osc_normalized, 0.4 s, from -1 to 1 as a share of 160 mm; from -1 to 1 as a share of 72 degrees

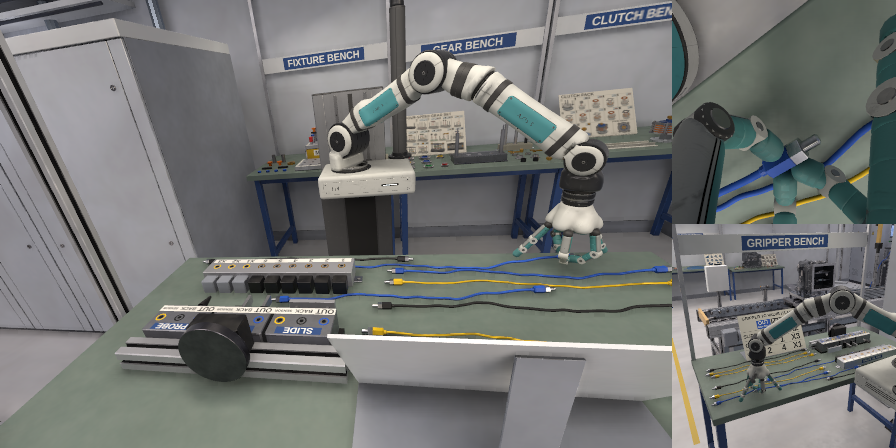R 451 541 26, 1 2 -100, 100 -3 1, 13, tips 0 -15 132, 100 -32 140, 7 12 132, -8 12 132, -99 -32 141. Base. Camera 1152 87 473, -90 -14 -41, -10 99 -11

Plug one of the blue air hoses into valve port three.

[0.012, 0.469, -0.013, 0.012, -0.007, -0.018, 1.00, 0.000, 0.000, 0.000, 0.000, 0.000, 0.000, 0.006, -0.007, -0.008, -0.002, -0.006, -0.004, 0.000, 0.000, 0.000, 0.000, 0.000, 0.000]
